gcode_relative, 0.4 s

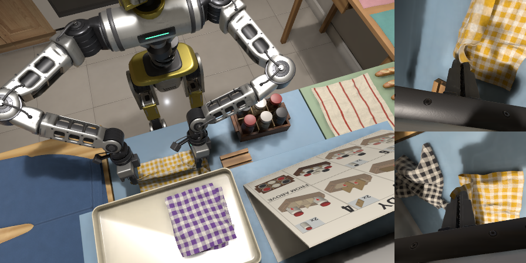R 446 -217 934, 40 0 -91, -91 -1 -40, 2. L 452 20 923, 41 -14 -90, -91 -7 -40, 3. Base. Camera 713 -22 1849, -38 7 -92, 28 96 -4

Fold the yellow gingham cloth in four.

T1 G91 G1 X-25.1 Y1.7 Z-17.0 A0.1 B-0.5 C0.0 S0.0
T2 G91 G1 X-22.1 Y1.8 Z-14.5 A1.1 B-0.5 C-0.1 S0.0
